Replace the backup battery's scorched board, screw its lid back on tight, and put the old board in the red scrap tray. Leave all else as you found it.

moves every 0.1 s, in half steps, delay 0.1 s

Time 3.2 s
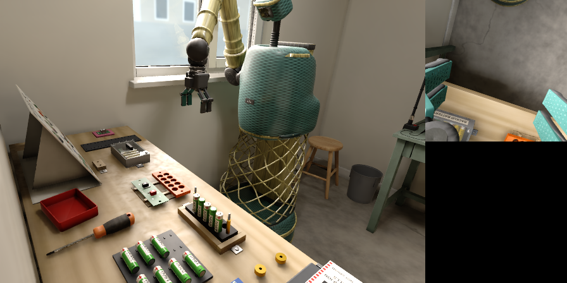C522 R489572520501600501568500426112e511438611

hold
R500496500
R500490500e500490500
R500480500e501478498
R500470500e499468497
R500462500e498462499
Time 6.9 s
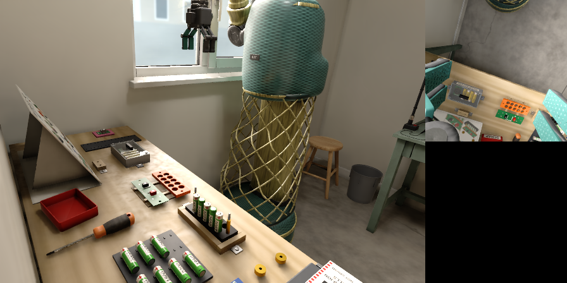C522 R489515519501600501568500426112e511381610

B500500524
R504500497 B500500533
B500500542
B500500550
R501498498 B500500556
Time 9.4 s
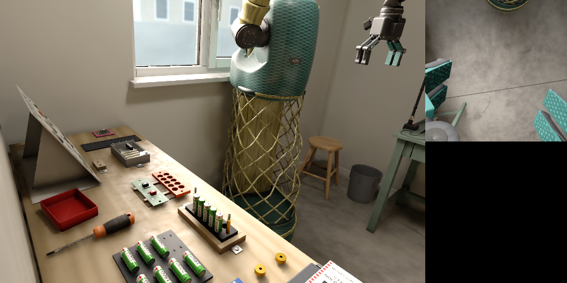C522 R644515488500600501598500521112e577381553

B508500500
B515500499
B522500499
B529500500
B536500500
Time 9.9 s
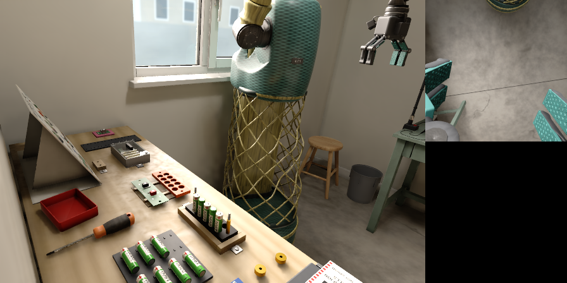C522 R645514482500600501598500522112e578381547

B542500500
B547500500
B552500500
B556500500
B560500500
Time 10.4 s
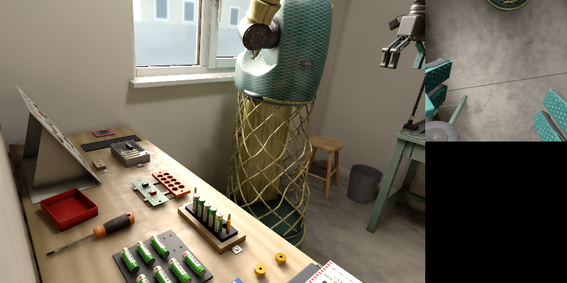C522 R650514459500600501598500522112e583381524

B563500500
B565500500
B566500500
B566500500
B566500501
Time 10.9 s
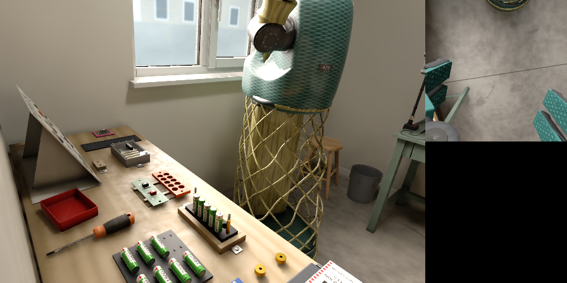C522 R658515425500600501598500522112e591381490

R502500501 B566500501
B564500500
B561500500
B557500500
B553500500
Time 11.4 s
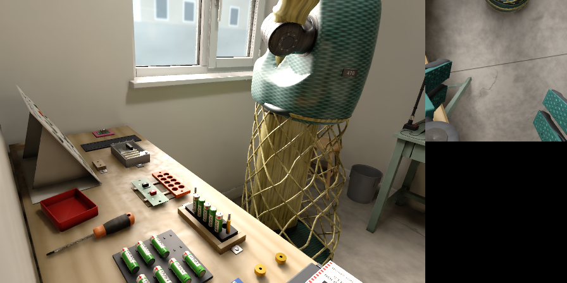C522 R666515390500600501598500522112e599381455

B549500500
B543500500
B537500500
B531500500
B525500500
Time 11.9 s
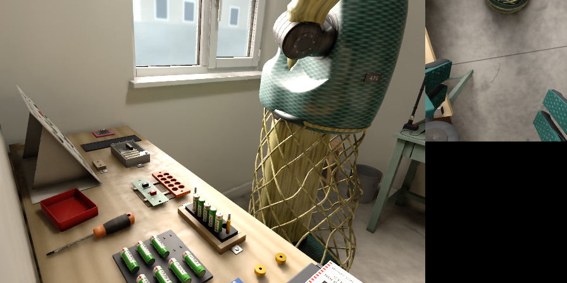C522 R672515365500600501598500522112e604381430

B518500500
B510500500
hold
B500500495
B500500488
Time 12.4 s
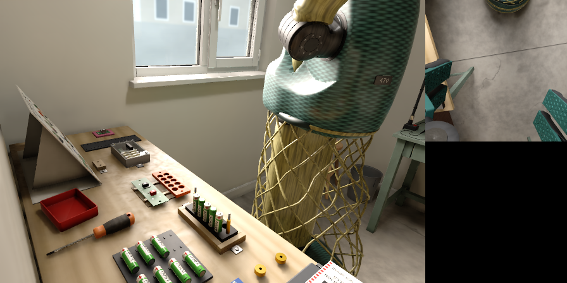C522 R674515357500600501598500522112e606381422

B500500480
R497502496 B499500473
B499500465
B500500458
R499498502 B500500452
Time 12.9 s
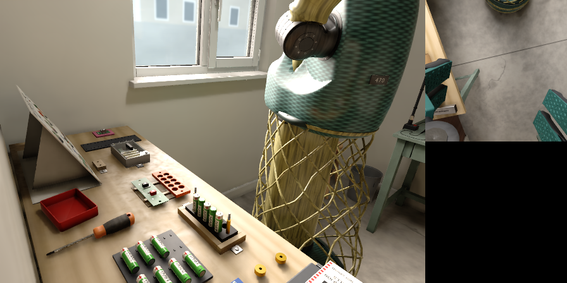C522 R660515353500600501599500513112e599381423

R498500499 B500500447
B500500441
B500500435
B500500431
R497500501 B500500427
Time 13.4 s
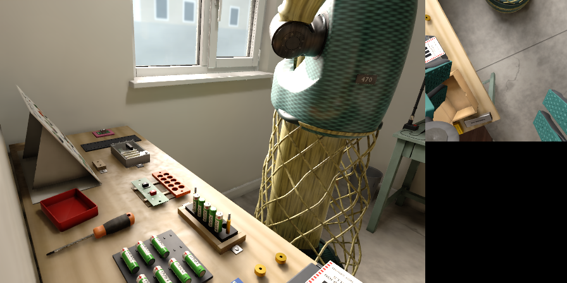C522 R627515349500600501600500492112e581381431

B500500424
B500500421
B500500420
B500500419
B500500418
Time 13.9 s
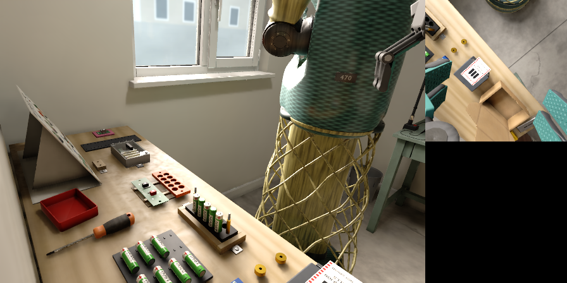C522 R580515355501600501593500463112e560381446

B500500418
B500500419
B500500421
B500500423
B500500426
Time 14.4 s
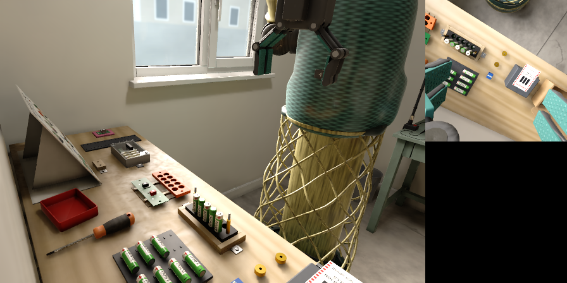C522 R535515375501600501577500436112e545381468

B500500430
B500500434
B500500439
B500500445
B500500451
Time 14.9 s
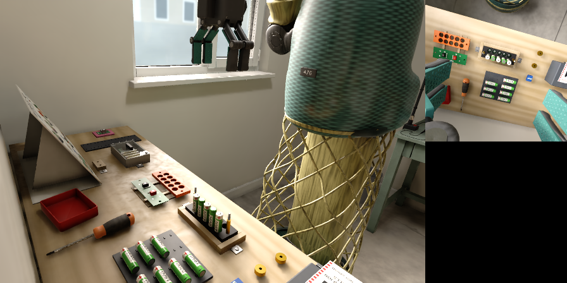C522 R504515403501600500558500418112e537381490

R502500496 B500500457
B500500463
B500500471
B500500478
B500500486
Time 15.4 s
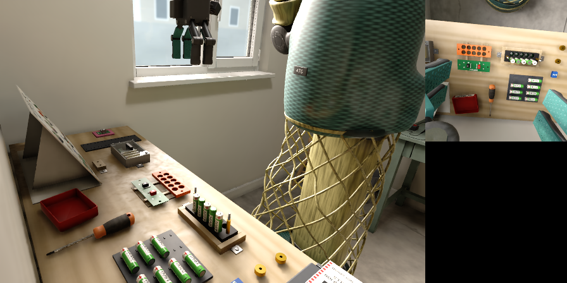C522 R489515423501600500544500410112e536381504

R502500496 B500500493
hold
hold
hold
hold
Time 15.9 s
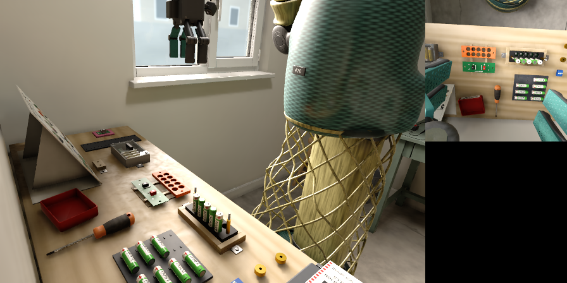C522 R487515426501600500542500409112e536381506

hold
hold
R501502503501498498500
R500506504e484504509
R498508508501496498500e474506515
R497508510500496496500e469508520
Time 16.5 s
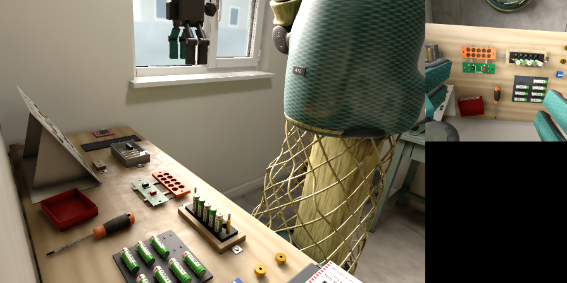C522 R487516427502600501543500410112e534382506

R498510512500494496500e464510521
R497514514503492495500e456512524
R496516516503492495500e449516527
R492518519501492494500e445520534
R491520520501492494500e441524539
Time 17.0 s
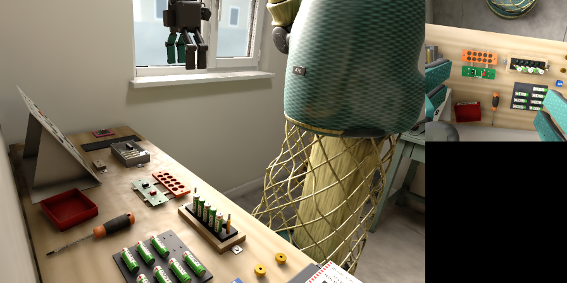C522 R486519430506600503549499413112e523385513

R490522524501490494500e437528541
R487522525501490494500e435532545
R484524526500490496500e431538549
R481526528500490496500e429542553
R480528530500490496500e430548556
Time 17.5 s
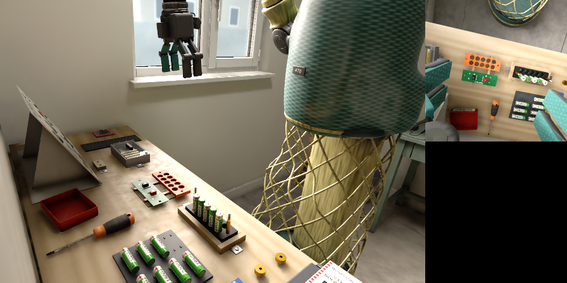C522 R482525437512599504557497418112e506393524

R476530533499492497500e431552558
R473532533497492496500e433556562
R470532536496492498500e437560564
R467534537498492499500e438564565
R466536539497494501500e443566565
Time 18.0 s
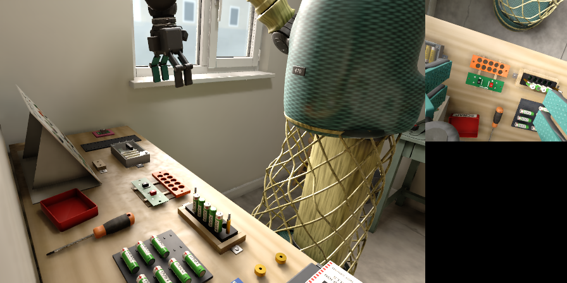C522 R474534447514599504564494423112e487408541

R465538540497496501500e448568568
R464538542497496501500e453572568
R463538544498496504500e459572569
R462540546497498505500e464570567
R462540546497500505500e471568568
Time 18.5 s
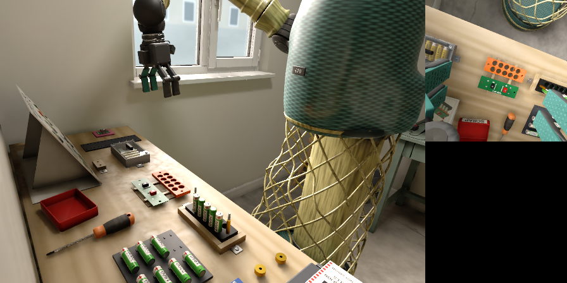C522 R464545458513599502567493426112e473427560

R462538546497500505500e477568565
R462536546499502506500e481566565
R464534547499502506500e486560560
R467534546499502506500e491556556
R469534545500504504500e494554554
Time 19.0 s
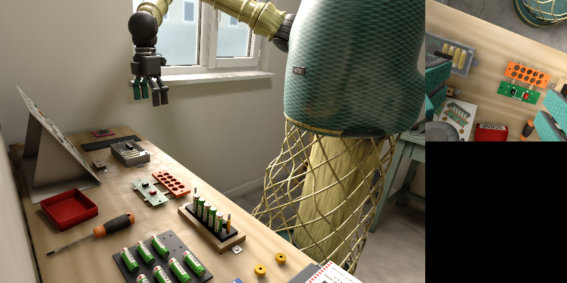C522 R453555471508600500567494426112e466445578

R472532544502504505500e497548548
R474528541501502507500e500544547
R478524538501502507500e502536539
R480520533500504504500e504532536
R485518528500504504500e504528531
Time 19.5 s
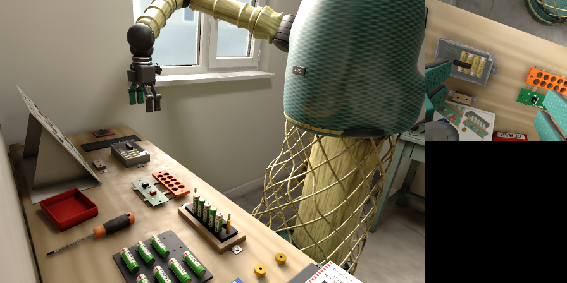C522 R446563482503600500565498424112e465458591

R487514525e503524524
R491510518501502503500e502516517
R493508512e502512510
R497504505e501508507
hold
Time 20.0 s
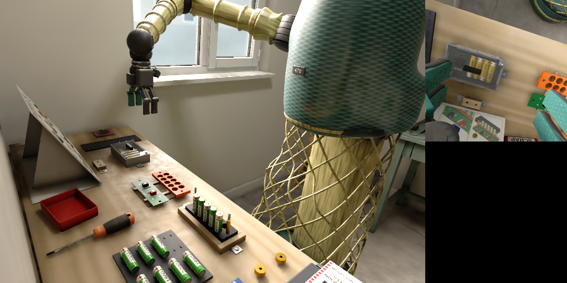C522 R443566488500600500563499423112e466464597

hold
hold
R502516501502500501495
R502534501502500501483
R500558500
R500572500500500500496e487534486
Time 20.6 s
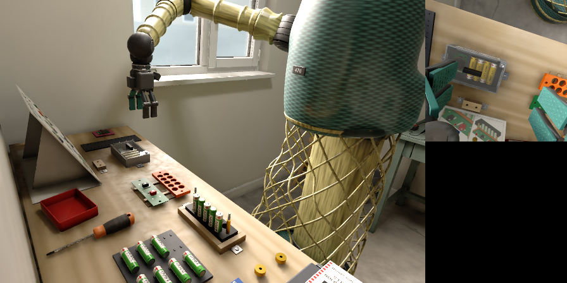C522 R443570488500600501563500423095e465466596

R502562501e490532490
R502542501e493522492
R500520500
R501504498499500502500
hold
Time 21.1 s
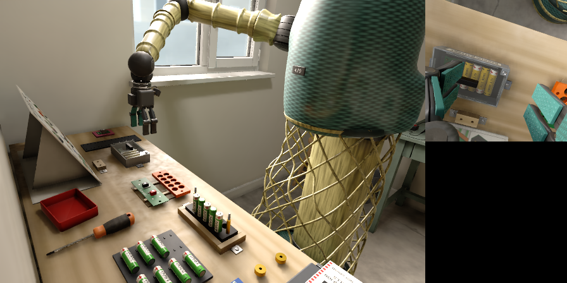C522 R443584488500600501563500423090e463472594

hold
R500502500500514500496
R502506501500532500488
R503512499500556500500e497506496
R503518499500578500490e497510494
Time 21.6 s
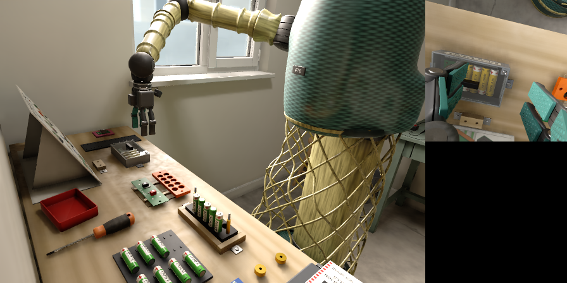C522 R443585488500600500554501416078e463472593

R504522502497590501500e497510496
R504524502497596501490e497510496
R505524503498596499500e497510494
R504522502498596499490e497510496
R504520502499598502500e497508496
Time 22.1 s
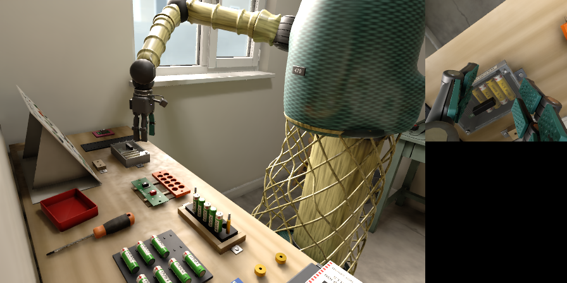C522 R444591489500600500473500404058e462475592

R504522502499598502492e497512501
R504522502498594499500e497512496
R504522502498590499497e497512496
R502516501499572502500e498510499
R502510501499548502500e500506504
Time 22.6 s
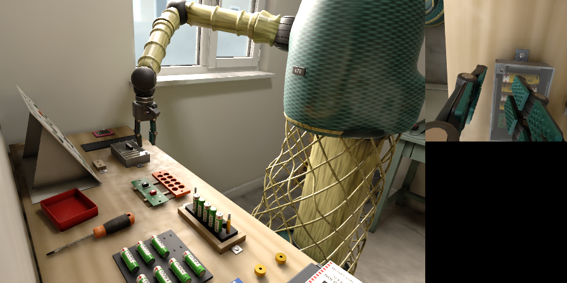C522 R444597489500600501407500462036e461478591

R503506499498526499500
hold
R500500500
hold
hold
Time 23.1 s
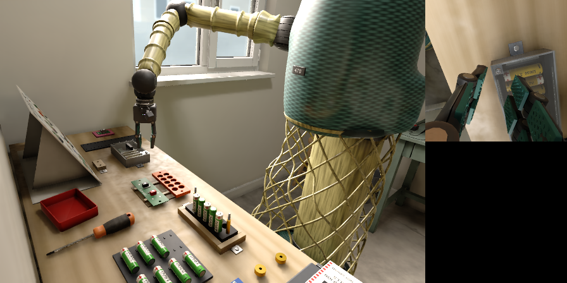C522 R445599490500600500401500485036e461479591

hold
R501500498502500501484
R505502496
R506504494
R505508496
R501510498
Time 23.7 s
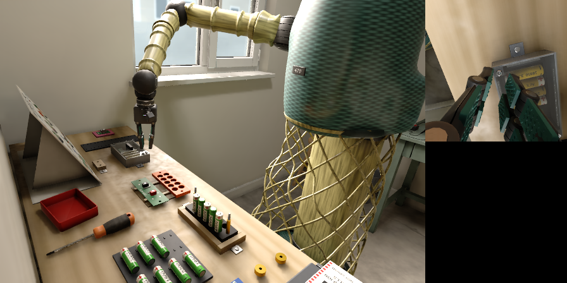C522 R445599489500600501401500485020e461479590

R500512500
R500510500
R501510498
R501510498
R501510498
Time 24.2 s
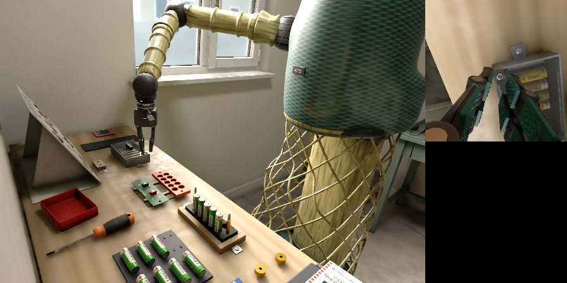C522 R445602489500600501401500485020e460480589

R500510500
R500512500
R500500500
hold
R500500500
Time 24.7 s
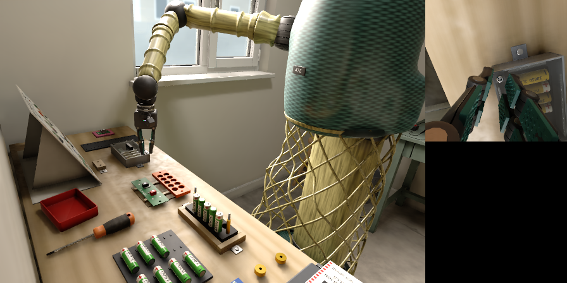C522 R445604489500600501401500485020e460480588

hold
hold
hold
R502500501500500500480
hold
hold
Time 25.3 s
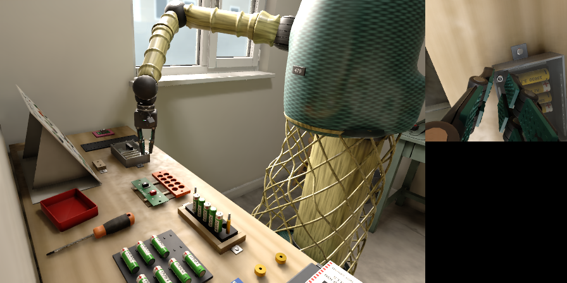C522 R445604489500600501401500485010e460480588

hold
R501500498500492500500
R496500498500458500500
R493500496500422500500e499500497
R492500494503404499500e498502492
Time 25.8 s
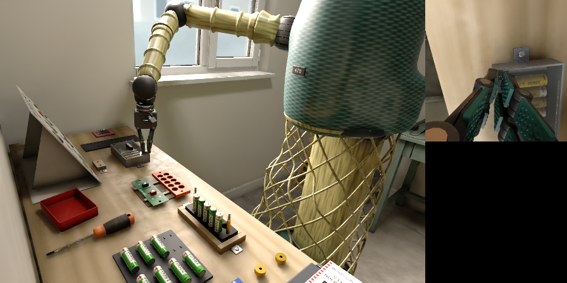C522 R444604489500600500407500464007e460480588

R493500492502400501500e497500489
R496500491502400501500e497498489
R498500490502402501500e497500489
R501500489502402501500e497502489
R504500488503400499500e496502486
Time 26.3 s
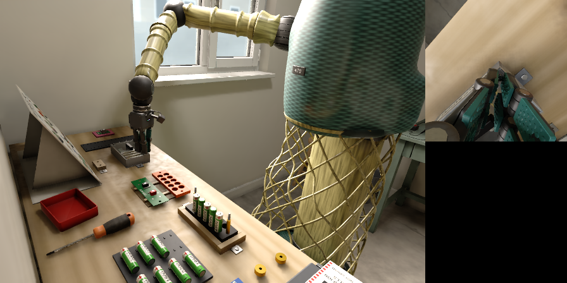C522 R442604486499600500473500404007e459480586

R506500489503396499500e497498489
R508500489503396499500e497500489
R510500490503396499500e497498485
R513500493503396499500e498496487
R514500496503398499500e499498497
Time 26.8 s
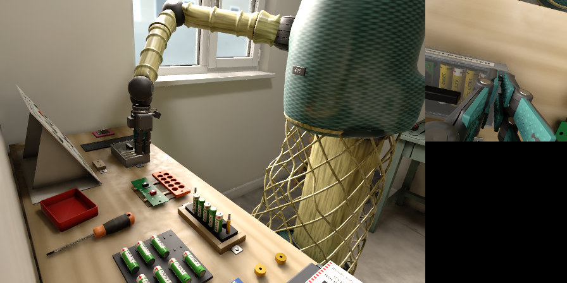C522 R443604483499600500565501424007e458479582

R515500497503398499500e498500495
R516500500503396499500e499498497
R515500501503396499500e499496493
R515500506504398500500e500494496
R514500508504398500500e501498503
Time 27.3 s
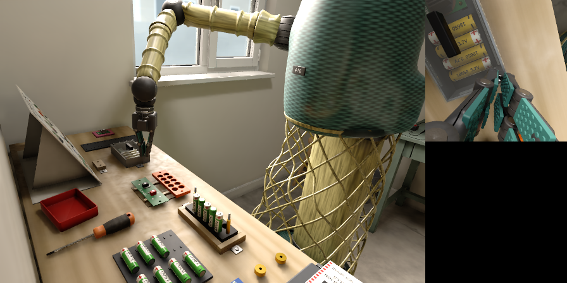C522 R446604481499600499599501511007e458479581

R513500509504398500500e501498503
R511500513504396500500e502496505
R509500514504398500500e502494508
R506500514504400500500e503492504
R503500515504400500500e503492504
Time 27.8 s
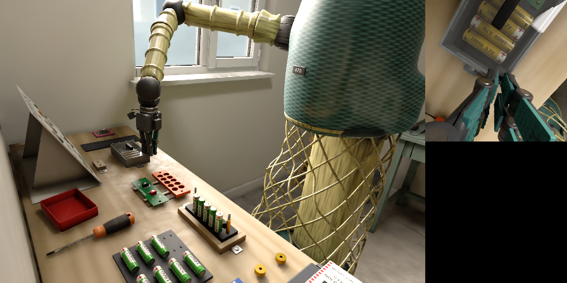C522 R449604483499600499547501588007e459478582

R501500514504402500500e502496508
R499500515504402500500e502496508
R497500514504402500500e502494508
R493500512504402500500e502496505
R492498511504402500500e502494505
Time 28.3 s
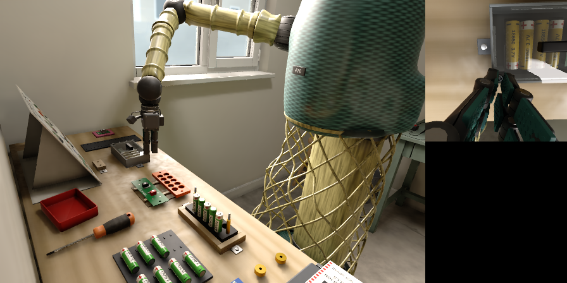C522 R449604487500600500456500590007e459477585

R491500509502402501500e502492501
R490500506502402501500e501494498
R491500504502420501500e501498503
R496500500502460501500
R500500500
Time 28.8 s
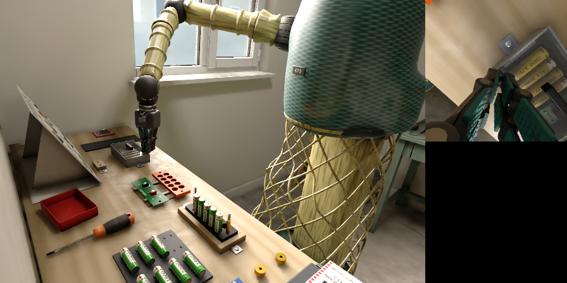C522 R447604489500600500404500529007e460476586

hold
hold
R506500497500540500510
R510498494500582500500e498500495
R509498491500598500500e499504502
R509498491497598501500e499504497
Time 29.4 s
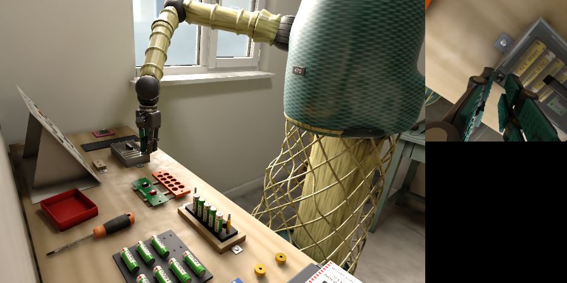C522 R448604488500600501417500556017e460475585

R507500490497598501500e498502495
R504498488498598499500e497504489
R502500488498598499500e497504489
R500500487500598500500e497508494
R499498488500598500500e497506496
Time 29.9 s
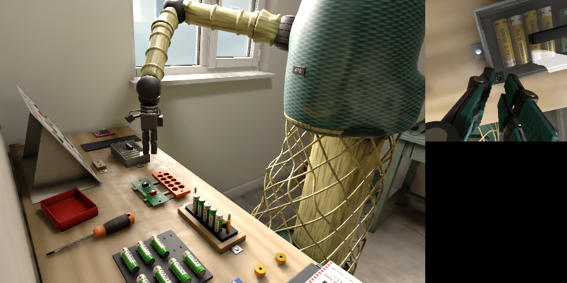C522 R449604486500600500496500600018e459476583

R497498489497598501500e498502495
R494500490497600501500e498502495
R491500491500602500500e497504489
R490500493500602500500e498502492
R489500494497602501500e499504497
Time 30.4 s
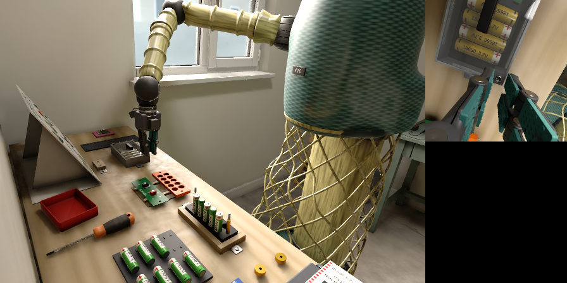C522 R448604483500600501579500561018e458478581

R490498497497602501500e499506497
R489498499498602499500e499504497
R488500501498602499500e500502500
R489500503499602502500e501506507
R490498506499602502500e502504510
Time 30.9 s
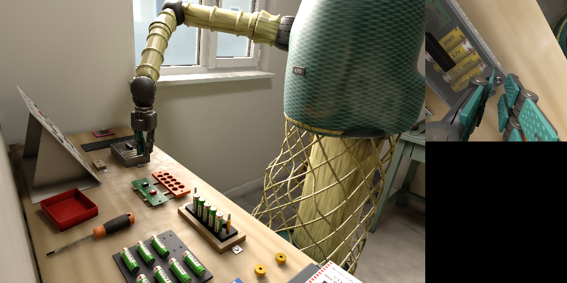C522 R445604482500600500595500469018e458479581

R491500509498602499500e502500505
R493500510498602499500e502500508
R497498510497602501500e503500511
R499498511497602501500e503498511
R501500512498602499500e503502515
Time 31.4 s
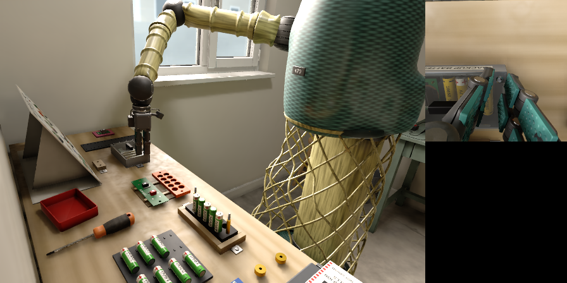C522 R442604484500600500527500404018e459479583

R502500513500600500500e503504515
R503502511500598500500e502502508
R507502508498598499500e503502511
R510500507497598501500e503502511
R510500507499598502500e502502508
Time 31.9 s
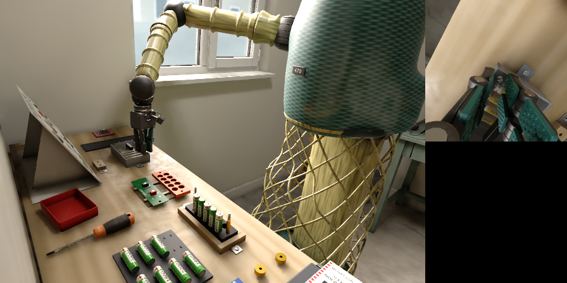C522 R443604488500600500437500422018e460480587

R511500506500598500500e502502505
R508500502498578499500e502502505
R505500498500540500500e500502500
R503500499
hold
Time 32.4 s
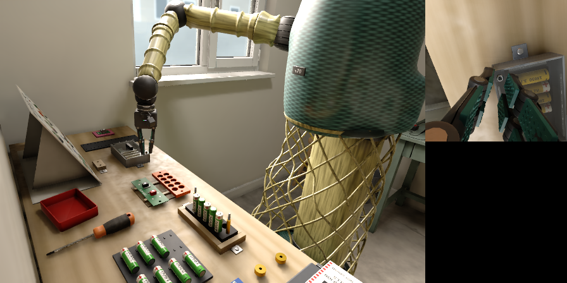C522 R445604489500600501401500485017e460480588

hold
R495500497500458500482
R491500495500416500500e498498495
R489500494502404501500e498502492
R493500492503402499500e497500489
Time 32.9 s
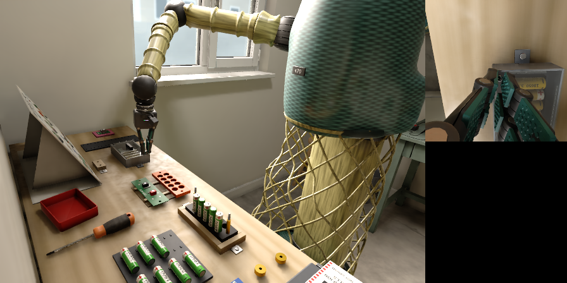C522 R444604489500600500410500456008e460480588

R496500491503400499500e497500489
R498500490502402501500e497500489
R501500489502402501500e497498489
R501500489503400499500e497500489
R504500488503398499500e497500489
